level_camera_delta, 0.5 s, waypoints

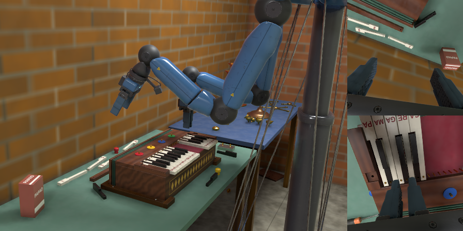R 82 491 1619, -1 100 0, -46 -1 -89, 15. L -180 355 1353, -45 88 11, -23 0 -97, 94. Base. Camera 677, 1 27 96, 100 -4 0

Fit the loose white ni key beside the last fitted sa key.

R500500500 L500500500 B496510468
